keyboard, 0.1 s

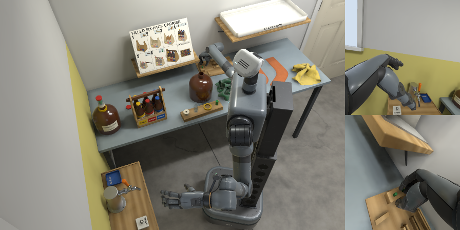R 165 1481 1736, -1 100 1, -75 -1 66, 27, tips 17 25 123, 25 68 125, 6 69 124, -13 40 66. L -53 1108 501, -59 55 59, 81 34 48, 96, tips 17 13 122, 29 -106 123, 6 -107 125, -18 -107 121. Base. Camera 1565, -4 77 63, 100 6 0

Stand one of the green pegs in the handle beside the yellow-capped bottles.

R> a4 f2 s1
